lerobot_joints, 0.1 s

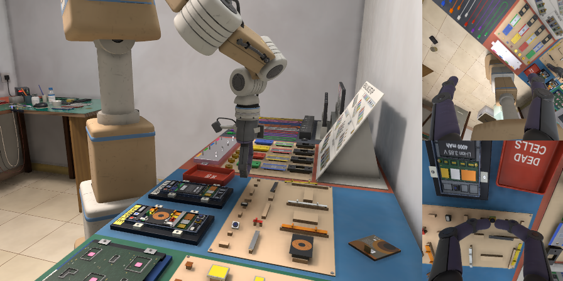R joints 11 48 -38 95 -70 -44 57, 246 -363 843, 0 0 -100, 65 76 0, 5, tips 0 -11 130, 0 11 131. L joints 134 1 -116 81 -73 46 -103, 397 99 1287, 0 0 -100, 0 -100 0, 126, tips 0 75 146, 0 -74 147. Torso joints 685. Base. Camera -168 -1044 1145, 41 88 -26, 91 -42 0
{"right_j1.pos": 11.0, "right_j2.pos": 47.7, "right_j3.pos": -38.4, "right_j4.pos": 95.2, "right_j5.pos": -70.2, "right_j6.pos": -43.6, "right_j7.pos": 56.5, "right_grip.pos": 4, "right_thumb_x.pos": 0.0, "right_thumb_y.pos": -11.4, "right_thumb_z.pos": 129.9, "right_index_x.pos": 0.0, "right_index_y.pos": 10.7, "right_index_z.pos": 131.0, "left_j1.pos": 133.5, "left_j2.pos": 1.2, "left_j3.pos": -115.8, "left_j4.pos": 81.4, "left_j5.pos": -73.4, "left_j6.pos": 46.5, "left_j7.pos": -103.1, "left_grip.pos": 100, "left_thumb_x.pos": 0.0, "left_thumb_y.pos": 74.6, "left_thumb_z.pos": 146.0, "left_index_x.pos": 0.0, "left_index_y.pos": -74.0, "left_index_z.pos": 146.6, "t1.pos": 685.4, "forward.pos": 0.0, "left.pos": 0.0, "turn_left.pos": 0.0}

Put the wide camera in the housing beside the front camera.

{"right_j1.pos": 1.4, "right_j2.pos": 53.1, "right_j3.pos": -37.5, "right_j4.pos": 103.4, "right_j5.pos": -63.7, "right_j6.pos": -44.1, "right_j7.pos": 58.4, "right_grip.pos": 0, "right_thumb_x.pos": 0.0, "right_thumb_y.pos": -7.8, "right_thumb_z.pos": 128.0, "right_index_x.pos": 0.0, "right_index_y.pos": 5.9, "right_index_z.pos": 128.4, "left_j1.pos": 133.5, "left_j2.pos": 1.2, "left_j3.pos": -115.9, "left_j4.pos": 81.3, "left_j5.pos": -73.4, "left_j6.pos": 46.5, "left_j7.pos": -103.2, "left_grip.pos": 100, "left_thumb_x.pos": 0.0, "left_thumb_y.pos": 74.6, "left_thumb_z.pos": 146.0, "left_index_x.pos": 0.0, "left_index_y.pos": -74.0, "left_index_z.pos": 146.6, "t1.pos": 685.3, "forward.pos": 0.1, "left.pos": 0.0, "turn_left.pos": 0.0}
